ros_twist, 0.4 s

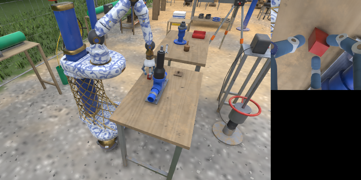R 378 194 744, 1 0 -100, 100 -3 1, 42, tips 0 -29 146, 25 14 147, -26 15 146. Base. Camera 712 -793 1433, -33 70 -64, 91 41 -2

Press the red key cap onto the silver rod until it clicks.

twist: {linear: {x: 0.002, y: -0.001, z: -0.021}, angular: {x: 0.00, y: 0.00, z: 0.00}}
gripper: {position: 0.034}
thumb: {thumb_x: 0.000, thumb_y: 0.013, thumb_z: 0.001}
index: {index_x: 0.003, index_y: 0.000, index_z: 0.000}
middle: {middle_x: 0.010, middle_y: -0.006, middle_z: 0.001}
cmd_vel: {linear: {x: 0.000, y: 0.000}, angular: {z: 0.000}}
